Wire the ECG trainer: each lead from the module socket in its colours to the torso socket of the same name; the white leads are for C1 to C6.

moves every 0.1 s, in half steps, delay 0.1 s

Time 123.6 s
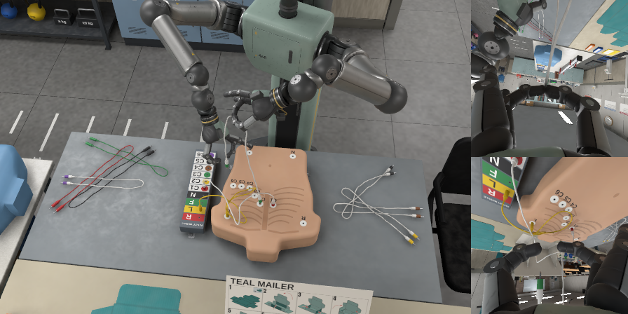C553 R488829496529584454584500554022t500479629i523603629m500519631r477602629e430745593 L496757479418557505499507400000t500501629i523412641m500487630r477423645e614756498

R496466509
R498474507
R499486504
R500492502
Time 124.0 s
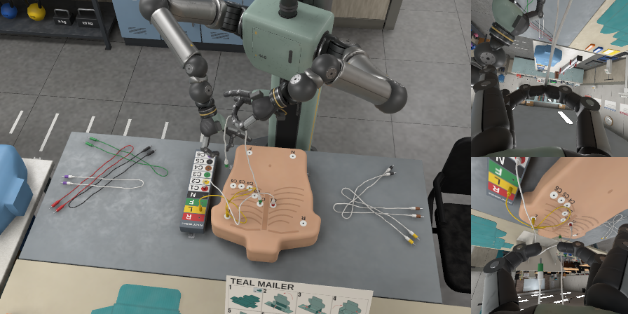C553 R487824497529584454584500554022t500479629i523603629m500519631r477602629e429743595 L496757479418557505499507400000t500501629i523412641m500487630r477423645e614756498

hold
hold
hold
L512490497
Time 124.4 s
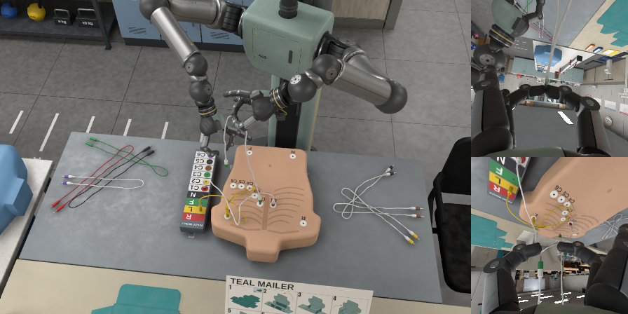C553 R487823497529584454584500554022t500479629i523603629m500519631r477602629e430743595 L496757479418557505499507400000t500501629i523412641m500487630r477423645e614756498

L524480488
L534468481
L540456478
L538446478e503458520
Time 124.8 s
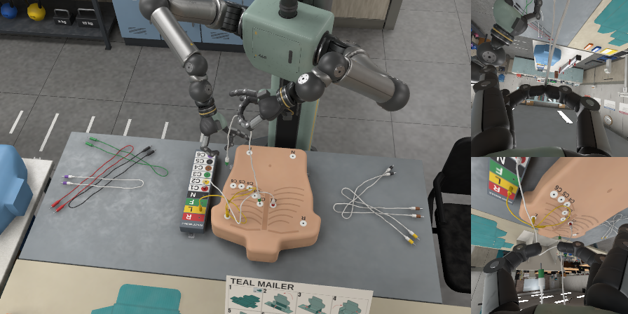C553 R487823497529584454584500554022t500479629i523603629m500519631r477602629e430743595 L503751475418557505499507400000t500501629i523412641m500487630r477423645e616753500

R499498504 L533442482e503444528
L522440488e497444528
L512444497e488450526
L499458502e482462519
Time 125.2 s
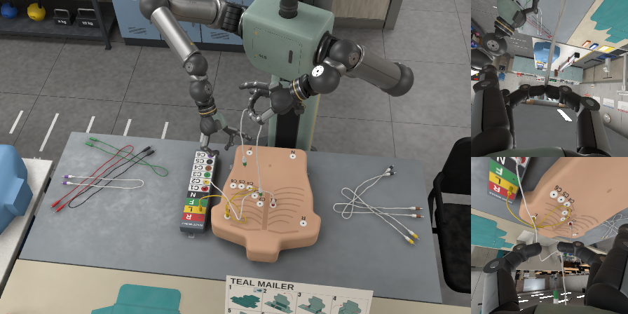C553 R487823497529584454584500554022t500479629i523603629m500519631r477602629e429743595 L508739472418557505499507400000t500501629i523412641m500487630r477423645e616742506

L491472506e484474512
L484486512
L482494517
L478504520
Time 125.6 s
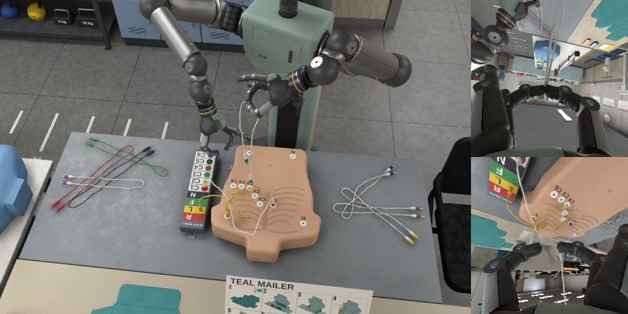C553 R487823497529584454584500554022t500479629i523603629m500519631r477602629e429743595 L505735473418557505499507400000t500501629i523412641m500487630r477423645e614738508

L476508520
L474518521
L474526519
L478532518
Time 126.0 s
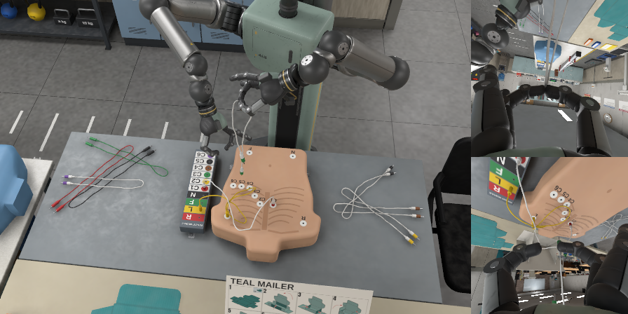C553 R487823497529584454584500554022t500479629i523603629m500519631r477602629e429743595 L500739477418557505499507400000t500501629i523412641m500487630r477423645e613741506

L482538517
L487534514
L490528511
L494520508
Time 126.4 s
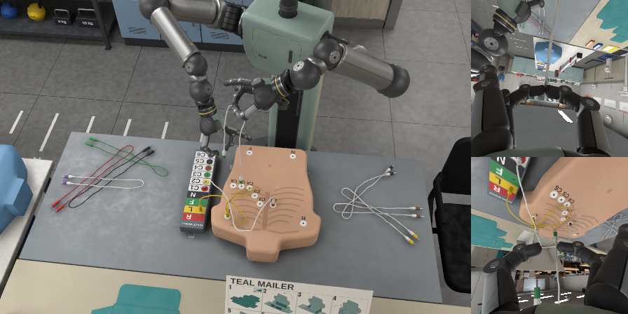C553 R487823497529584454584500554022t500479629i523603629m500519631r477602629e429743595 L496747479418557504500507400000t500501629i523412641m500487630r477423645e614746503

L499510504
hold
hold
hold
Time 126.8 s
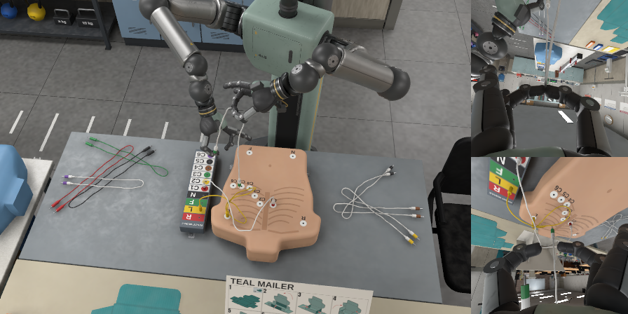C553 R487823497529584454584500554022t500479629i523603629m500519631r477602629e429743595 L496748479418557505499507400000t500501629i523412641m500487630r477423645e615747503

hold
hold
hold
hold
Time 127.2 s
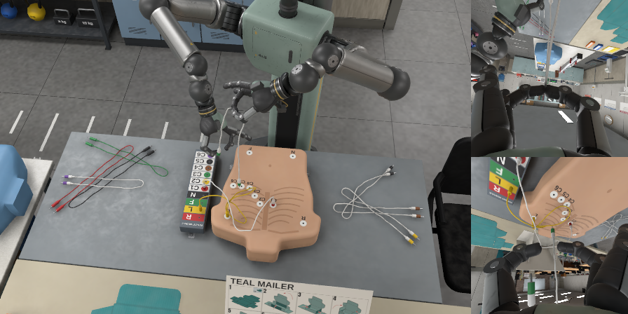C553 R487823497529584454584500554022t500479629i523603629m500519631r477602629e429743595 L496748479418557505499507400000t500501629i523412641m500487630r477423645e615747503

hold
hold
hold
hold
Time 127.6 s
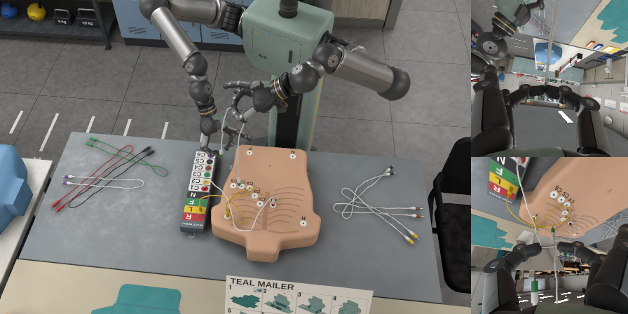C553 R487823497529584454584500554022t500479629i523603629m500519631r477602629e429743595 L496748479418557505499507400000t500501629i523412641m500487630r477423645e615747503

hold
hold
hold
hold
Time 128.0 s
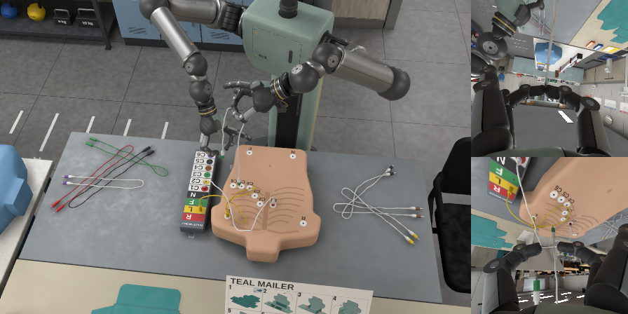C553 R487823497529584454584500554022t500479629i523603629m500519631r477602629e429743595 L496748479418557505499507400000t500501629i523412641m500487630r477423645e615747503

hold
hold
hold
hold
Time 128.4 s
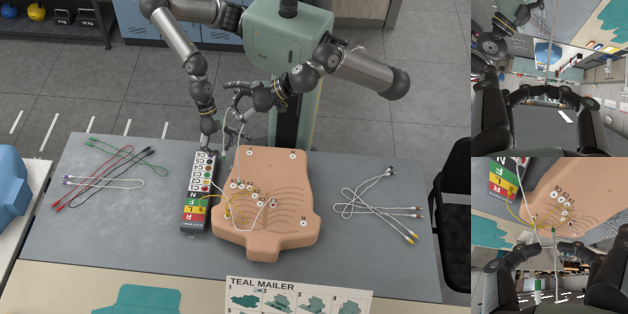C553 R487823497529584454584500554022t500479629i523603629m500519631r477602629e429743595 L496748479418557505499507400000t500501629i523412641m500487630r477423645e615747503

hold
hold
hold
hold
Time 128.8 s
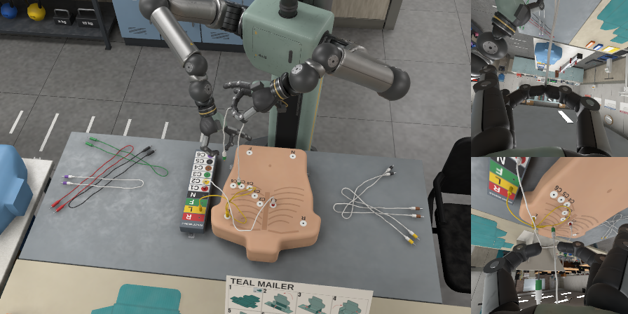C553 R487823497529584454584500554022t500479629i523603629m500519631r477602629e429743595 L496748479418557505499507400000t500501629i523412641m500487630r477423645e615747503

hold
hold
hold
R513512495
R525526485
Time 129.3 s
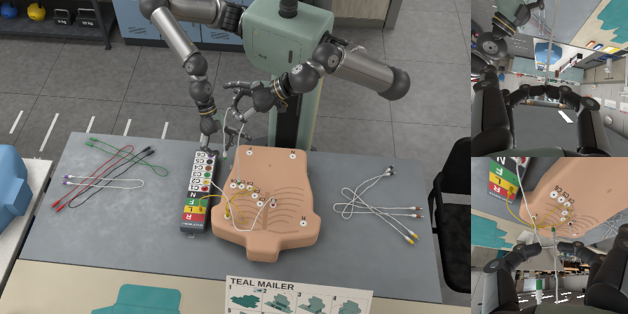C553 R488824497529584454584500554022t500479629i523603629m500519631r477602629e430743594 L496748479418557505499507400000t500501629i523412641m500487630r477423645e615747503

R531532476500498500500
R532528469
R529520468e529510458
R525512469
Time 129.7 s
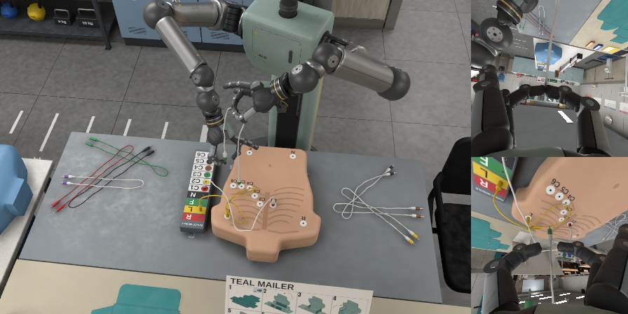C553 R496831489530584455584500555022t500479629i523603629m500519631r477602629e435746585 L496749479418557505499507400000t500501629i523412641m500487630r477423645e615747503

R517504479
R512502489
R503500495
hold
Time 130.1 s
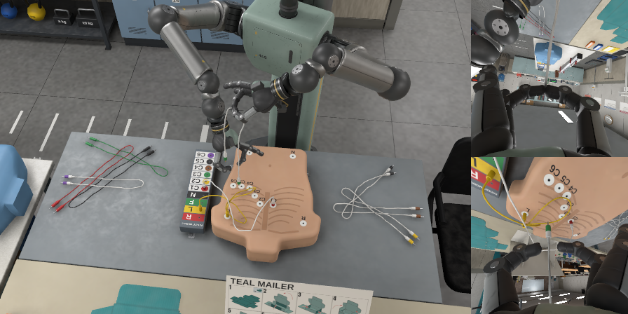C553 R498832486530584455584500555022t500479629i523603629m500519631r477602629e438747581 L496748479418557505499507400000t500501629i523412641m500487630r477423645e615747503

hold
hold
R507510494
R513522484
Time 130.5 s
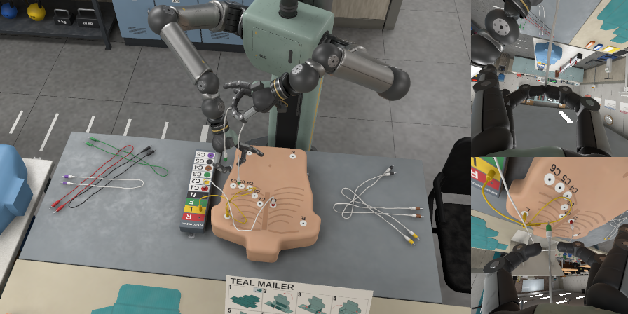C553 R498832485530584455584500555022t500479629i523603629m500519631r477602629e438748580 L496748479418557505499507400000t500501629i523412641m500487630r477423645e615747503

R516526480
R516520480
R513510484
R508502492t500502500m500498500r500501500 L500498506
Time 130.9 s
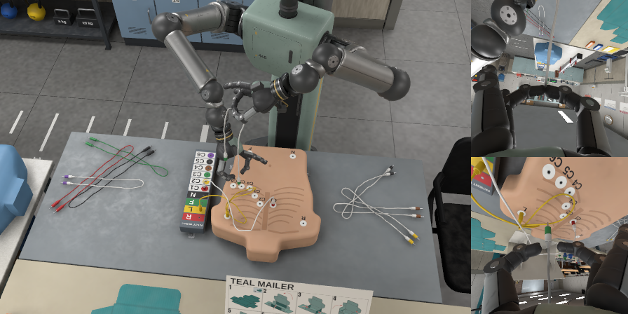C553 R502837480530584455584500555022t500479629i523603629m500519631r477602629e442751575 L496749479418557505499507400000t500501629i523412641m500487630r477423645e615747503

Rt500505500m500495500
R500498502t500505500
R499498502m500495500
Rt500504500m500495500
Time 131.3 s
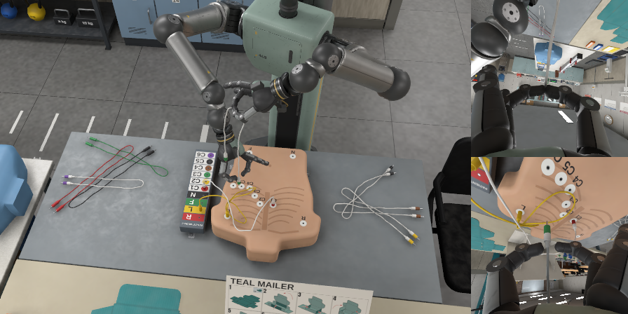C553 R502837480530584455584500555014t500483629i523603629m500515631r477603629e442751574 L496748479418557505499507400000t500501629i523412641m500487630r477423645e615747503

Rm500495500
Rt500503500m500495500
Rt500504500m500495500
Rt500504500m500495500
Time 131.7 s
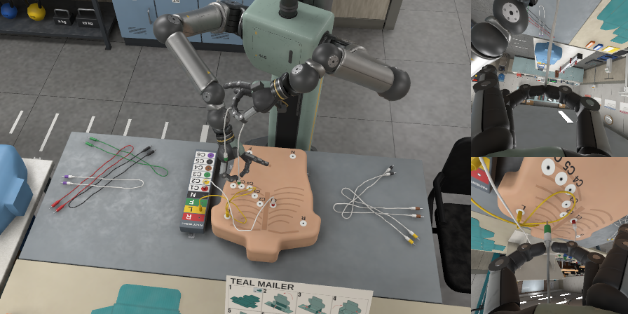C553 R502837480530584455584500555004t500487630i523603629m500508631r477603629e442751575 L496749479418557505499507400000t500501629i523412641m500487630r477423645e615747503

Rt500505500m500495500
Rt500500499m500499499
Rt500505496i500497502m500491494r500498502
Rt500510493i500494505m500484489r500495504
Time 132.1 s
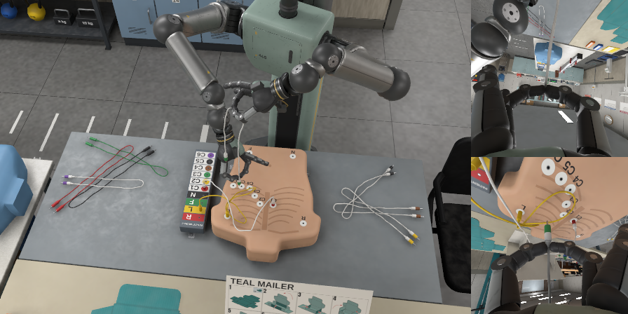C553 R502837480530584455584500555002t500488630i523602630m500507631r477603629e442751575 L496749479418557505499507400000t500501629i523412641m500487630r477423645e615747503

Rt500514491i500494505m500479485r500492506
Ri500494505m500480486r500493506
R503498503i500494505r500494505 L499500504
R521500503i500493505r500493505 L499506504
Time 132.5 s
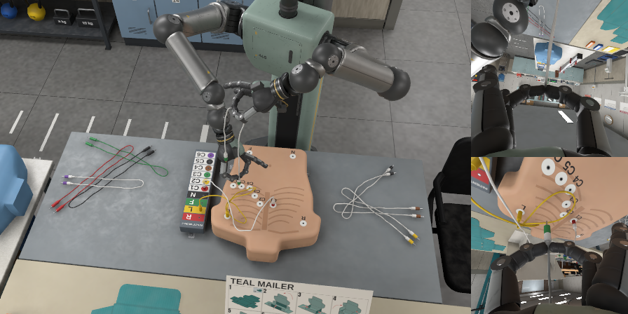C553 R502837480530584455584500555001t500488630i523595635m500507631r477596635e442751574 L496749479418557505499507400000t500501629i523412641m500487630r477423645e615747503

R540506504502502500500i500493504m500479485 L499516504
R555522505504504501500i500493504r500496503e536506470 L500538502
R555540505504506501500i500493504r500495503e539516466 L502558501
R540554504502506500500i500493504r500495503e527528468 L501570504
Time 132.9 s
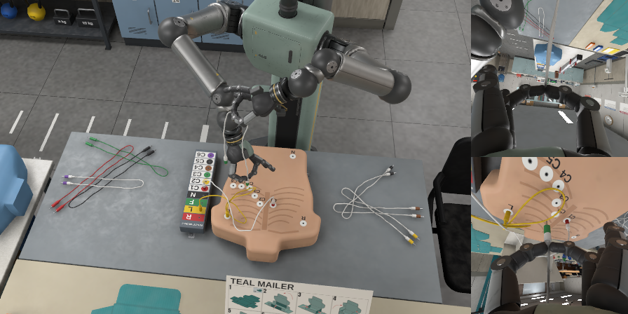C553 R513842481529585456585499553001t500488630i523587640m500507631r477589640e449753569 L496757479418557505500507400000t500501629i523412641m500487630r477423645e617752501

R522558505502504500500i500493504r500498501 L499570504
R509548504i500493503r500498501 L497556505
R501536504500502500500r500497501 L497540505
R499516504 L499516504
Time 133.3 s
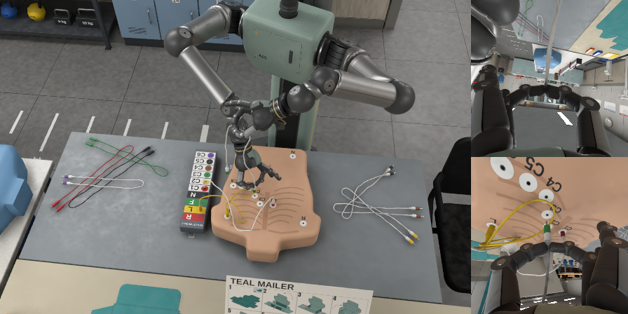C553 R516853481528586456586498550001t500488630i523579644m500507631r477585642e451759565 L496769479418557505499507400000t500501629i523412641m500487630r477423645e621759499

R501502504500500500500 L501504504
Rr500496502
hold
R499498502r500495502
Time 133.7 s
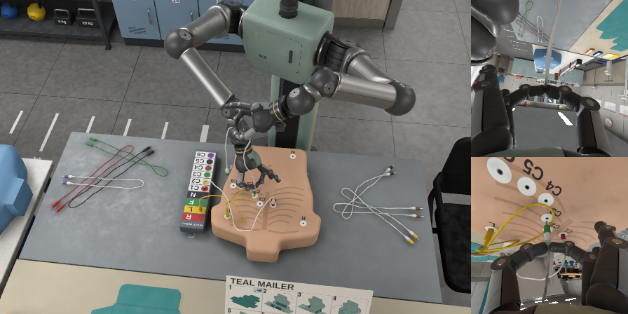C553 R516854481528586456586498550001t500488630i523578645m500507631r477581644e451759565 L496770479418557505499507400000t500501629i523412641m500487630r477423645e621759499

R500500502 L499502504
R502504501 L499506504
R503506503 L499508504
R501506504 L499508504
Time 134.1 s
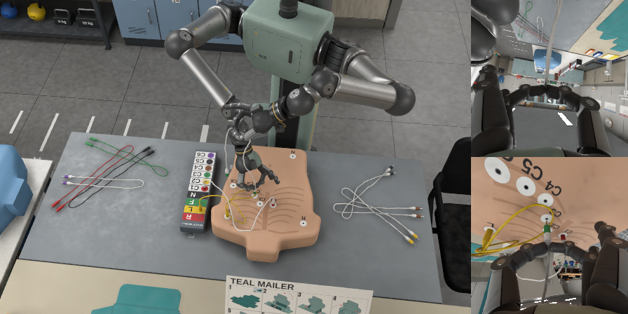C553 R517855481528586456586498551001t500488630i523578645m500507631r477577645e451760564 L496772479418557505499507400000t500501629i523412641m500487630r477423645e621760499

R500506502 L499508504
R499506502 L499510504
R499506502 L499508504
R499506502 L499506504
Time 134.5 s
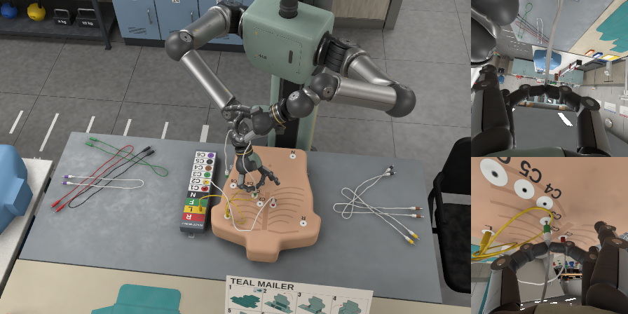C553 R517856481528586456586498550001t500488630i523578645m500507631r477577645e451761564 L496774479418557505499507400000t500501629i523412641m500487630r477423645e622761499

R499506504
L500500502
hold
R499498502 L499498502
hold
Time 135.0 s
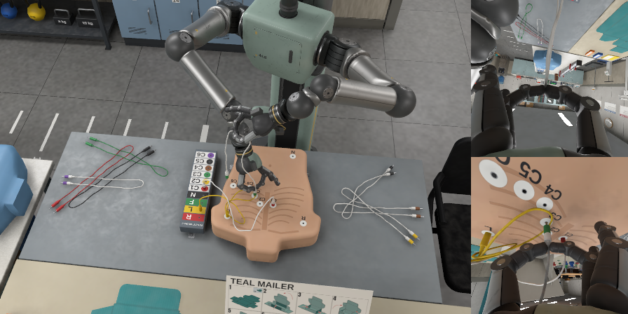C553 R517857481528586456586498550001t500488630i523578645m500507631r477577645e451761564 L496775479418557505499507400000t500501629i523412641m500487630r477423645e622762499

hold
hold
hold
hold
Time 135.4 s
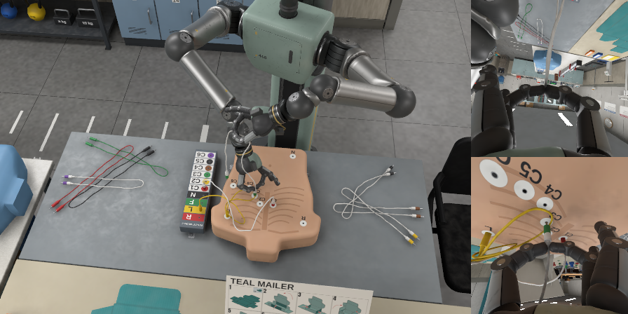C553 R517857481528586456586498550001t500488630i523578645m500507631r477577645e451761564 L496774479418557505499507400000t500501629i523412641m500487630r477423645e622762499

Rt500516489i500501500m500476481r500502499
R499502502t500522482i500502500m500467469 L500498502
R499506502t500524480i500501500m500466465
R499510502t500524479i500499500
R499514502m500465464r500500501
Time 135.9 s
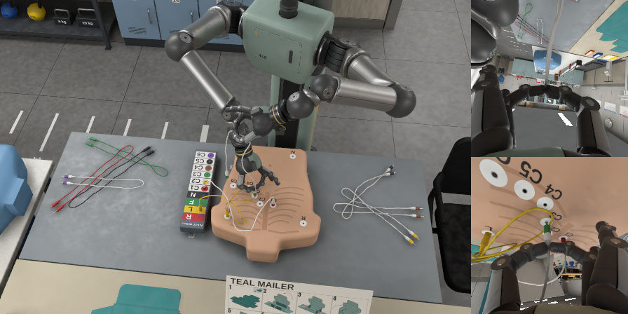C553 R517857481528585456586498550001t500489630i523580645m500507631r477578644e451762564 L496774479418557505499507400000t500501629i523412641m500487630r477423645e622762499

R499518502
R499516502r500499501
R499520504
R499524504m500465465r500500499
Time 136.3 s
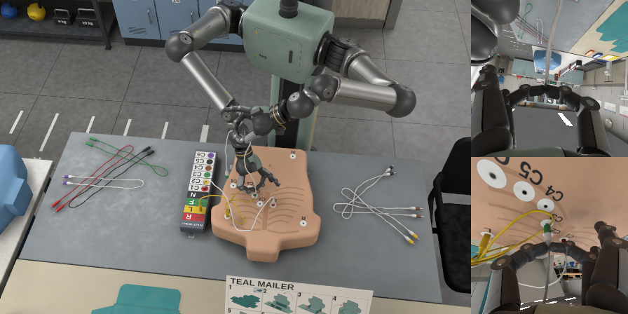C553 R517858480528585456586498550001t500489629i523578645m500507631r477579645e451763563 L496774480418557505499507400000t500501629i523412641m500487630r477423645e622762499

R499526504
R497530505r500500499 L498500500
R499532504
R500536506
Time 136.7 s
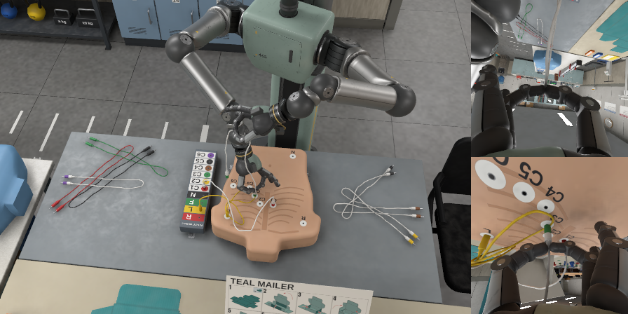C553 R517859480528585455586498550001t500489629i523578645m500508631r477578645e451763563 L496774480418557505499507400000t500501629i523412641m500487630r477423645e622762499

R500540506
R500500498500500500500
hold
R501502498
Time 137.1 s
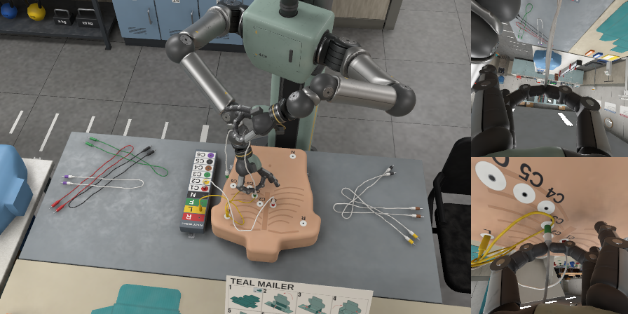C553 R516858480527585455586499550000t500489629i523578645m500507631r477578644e451763563 L496775479418557505499507400000t500501629i523412641m500487630r477423645e622762499

hold
hold
hold
hold
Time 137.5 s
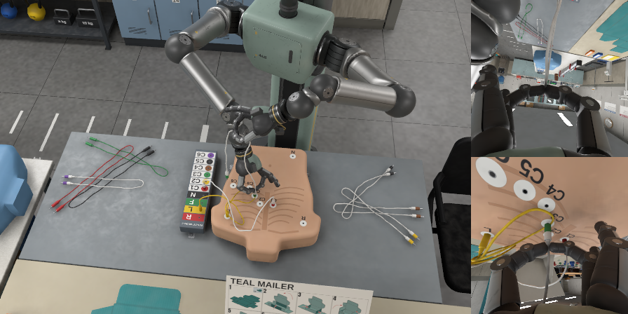C553 R517858480528585455586499550000t500489629i523578645m500507631r477578644e451763563 L496774479418557505499507400000t500501629i523412641m500487630r477423645e622762499

Rt500522483i500499501m500468471r500499501e495518497
R500506502t500520486m500471476e483542498
Rt500518487m500473479e479560497
Rt500517488m500474480e477568499
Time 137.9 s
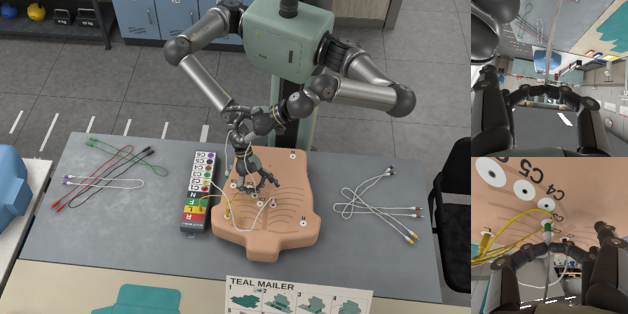C553 R516858480528585455586499550000t500489630i523577645m500507631r477577645e448770564 L496774479418557505499507400000t500501629i523412641m500487630r477423645e622762499

R502506501t500516489m500476482e483574498
Rt500515489m500477483r500501500e487574499
Rt500515490e492570500
R502506501m500478484e496574501 Le498502499
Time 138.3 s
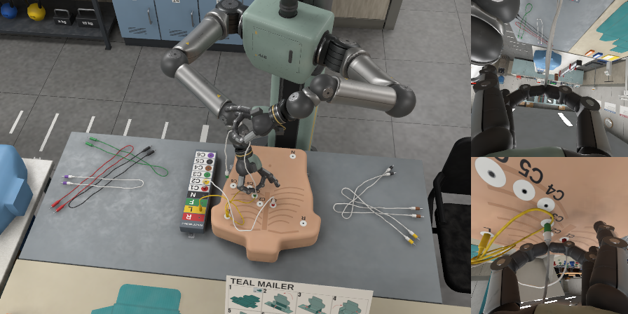C553 R516858480528585455587499550001t500488630i523577645m500507631r477578645e444784564 L496774479418557505499507400000t500501629i523412641m500487630r477423645e622762499

Re502564500
R502502501
R502496501t500514491m500479485e504516499
R502488501e502504500
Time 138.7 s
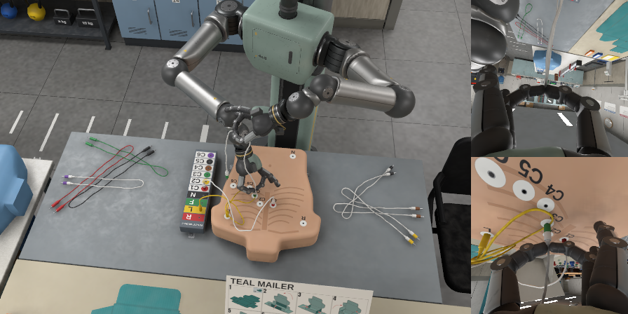C553 R516858480527585455587499550000t500488630i523577645m500506631r477578645e444792564 L496774479418557505499507400000t500501629i523412641m500487630r477423645e622762499

R502480501
R502468501
R502464501
R501476504
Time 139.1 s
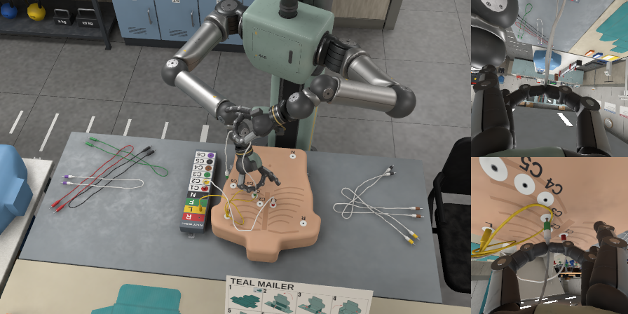C553 R517853480528585455587498550000t500489630i523577646m500505631r477578645e444790564 L496774479418557505499507400000t500501629i523412641m500487630r477423645e622762499

hold
hold
hold
hold
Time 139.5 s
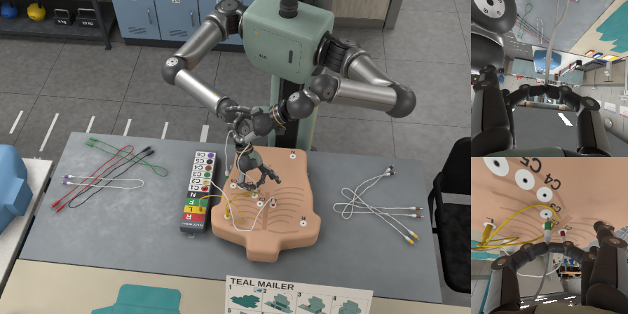C553 R517852480528585455587498550000t500489630i523577646m500505631r477578645e444789564 L496774479418557505499507400000t500501629i523412641m500487630r477423645e622762499

R499500504494500501500
R498502507490500502500
R496504509488498503500
R496502509488498503500
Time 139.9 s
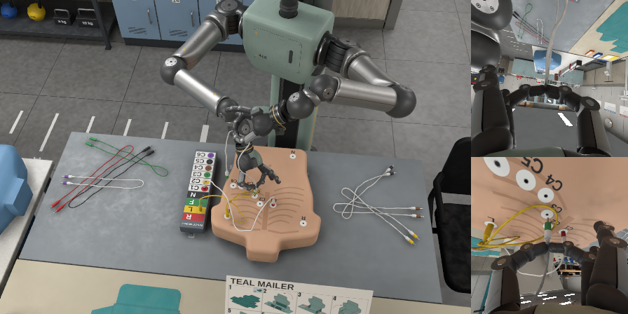C553 R516853480526582450586503550000t500489630i523577646m500505631r477578645e442791566 L496774479418557505499507400000t500501629i523412641m500487630r477423645e622762499

R500502506
R501504504
R500506502
R499508502
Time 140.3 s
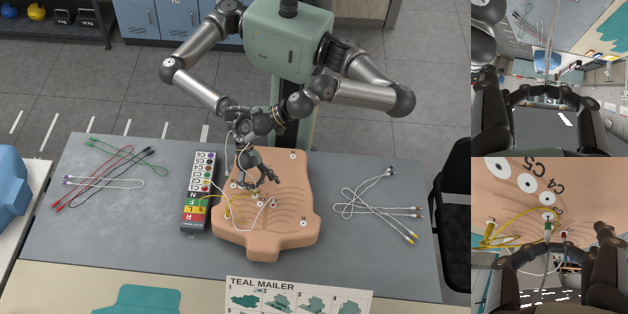C553 R516854481526581448586505551000t500489630i523577646m500505631r477578645e441792566 L496774479418557505499507400000t500501629i523412641m500487630r477423645e622762499

R499508502
R499508504
R499506504
hold
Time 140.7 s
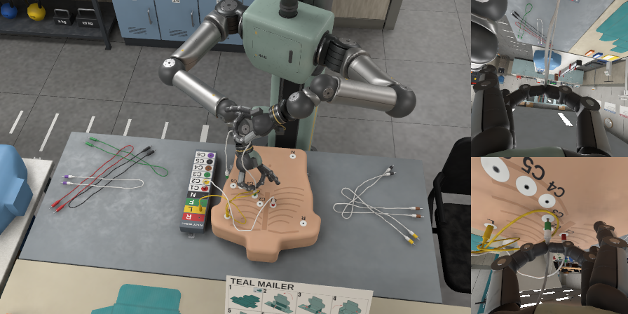C553 R516855481526581448586505550000t500489630i523577646m500505631r477578645e441793567 L496774479418557505499507400000t500501629i523412641m500487630r477423645e622762499

R499498502
hold
hold
hold
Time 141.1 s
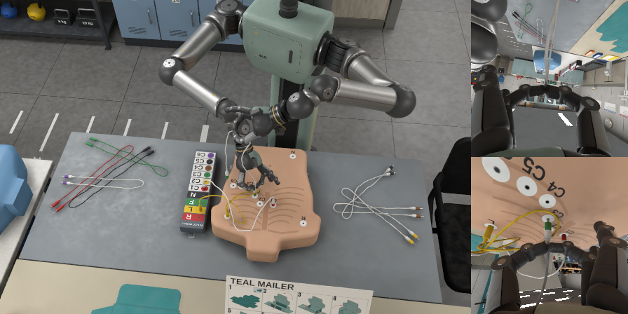C553 R516855481526581448586505551000t500489630i523577646m500505631r477578645e441792567 L496774479418557505499507400000t500501629i523412641m500487630r477423645e622762499

hold
hold
R500500502t500519485i500502499m500473477r500501499
R500504502t500524479m500467467
